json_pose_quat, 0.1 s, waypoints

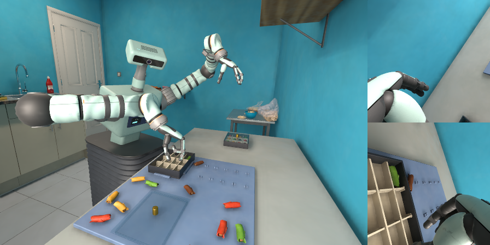R 528 -208 68, 17 -24 -96, 81 59 0, 14, tips 13 21 105, 13 59 106, 5 36 62. L 561 159 318, 0 0 -100, -100 0 0, 81, tips 13 10 103, 18 -89 104, 3 -90 105. Camera 868 -657 329, -55 80 -24, 82 57 2
{"right": {"position": [0.528, -0.208, 0.068], "rotation": [0.131, 0.446, 0.883, -0.067], "gripper": 0.014, "thumb": [0.013, 0.021, 0.105], "index": [0.013, 0.059, 0.106], "middle": [0.005, 0.036, 0.062]}, "left": {"position": [0.561, 0.159, 0.318], "rotation": [0.000, 0.707, -0.707, 0.000], "gripper": 0.081, "thumb": [0.013, 0.010, 0.103], "index": [0.018, -0.089, 0.104], "middle": [0.003, -0.090, 0.105]}}

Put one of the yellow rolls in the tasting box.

{"right": {"position": [0.534, -0.276, 0.068], "rotation": [0.078, 0.327, 0.941, -0.030], "index": [0.012, 0.059, 0.105]}, "left": {"rotation": [0.000, 0.707, -0.707, -0.001]}}
